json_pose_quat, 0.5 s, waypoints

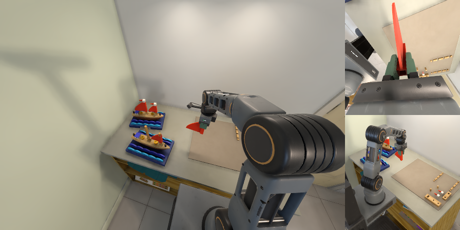R 463 133 1056, 1 -1 -100, 99 -14 1, 19. Base. Camera 18 189 1556, 67 19 -71, 27 -96 0
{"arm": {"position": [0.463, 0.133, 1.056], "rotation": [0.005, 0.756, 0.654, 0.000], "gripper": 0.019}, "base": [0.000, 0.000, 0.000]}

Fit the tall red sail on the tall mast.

{"arm": {"position": [0.413, 0.312, 1.119], "rotation": [0.002, 0.730, 0.684, 0.002], "gripper": 0.000}}
